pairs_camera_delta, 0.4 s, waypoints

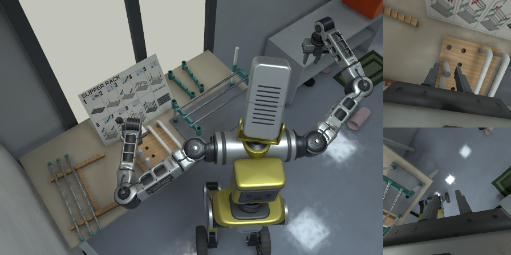R 538 -301 1659, 0 53 84, 100 0 0, 40. L -260 73 1658, -12 39 91, 79 -52 32, 38. Base. Camera 1573, 0 -53 -85

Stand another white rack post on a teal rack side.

R: position x=+1 y=+0 z=+0 rotation rx=+0.0 ry=-0.2 rz=-0.3 | L: position x=+0 y=+3 z=+5 rotation rx=+0.3 ry=+0.3 rz=+0.8 | base forward=+0 left=+0 turn_left=+0.0
